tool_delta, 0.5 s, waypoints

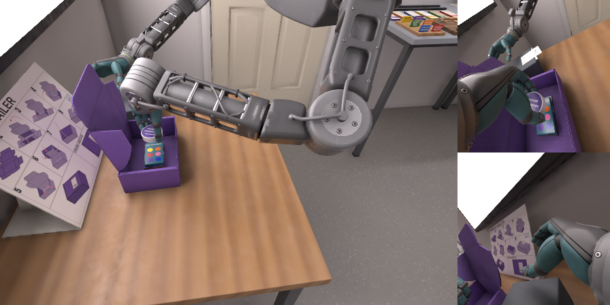R -372 422 722, 15 33 -93, -94 -25 -25, 59, tips 15 10 125, 21 84 126, 4 84 126, -12 85 122. L -190 451 555, 0 100 1, 47 1 -88, 47, tips 15 -11 124, 21 -71 125, 4 -75 125, -12 -69 121. Base. Camera 1275, 2 69 72, 100 -2 0

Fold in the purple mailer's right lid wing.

R520509558500500500501t500500500i500500500r500500500 L488496543500500500486t500472495i499516496m501509498r500502499 B499500500
